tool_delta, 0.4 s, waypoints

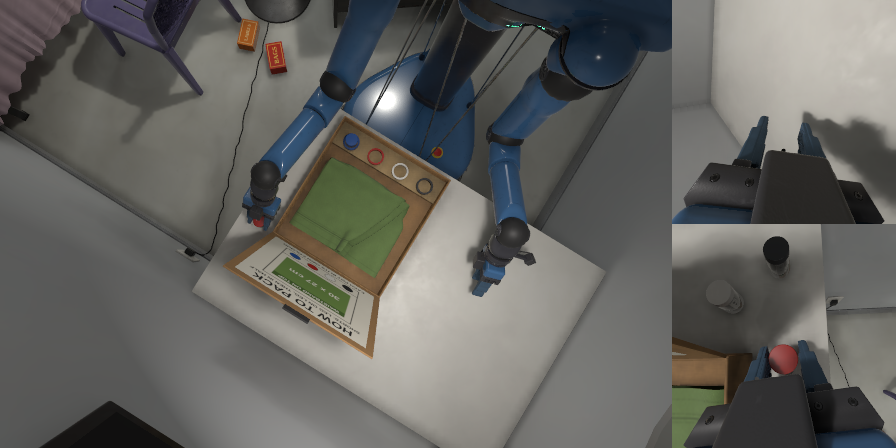R -223 1414 78, -21 85 -48, -92 0 40, 40. L 395 1342 -99, -15 78 -61, 20 63 75, 44. Base. Camera 1445, 0 100 5, 100 0 0

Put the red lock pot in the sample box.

R501500500500500500492 L500500500500500500500 B500500500
